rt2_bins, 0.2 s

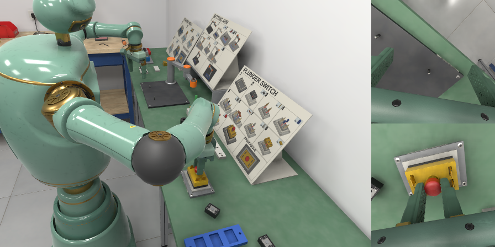R 404 -305 971, 0 0 -100, 8 100 0, 23. L 358 401 1027, 1 0 -100, -38 93 0, 110. Base. Camera 130 -827 1537, 32 77 -56, 93 -36 4

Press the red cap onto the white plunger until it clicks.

0 129 128 124 128 128 128 254 128 128 128 128 128 128 0 128 128 128
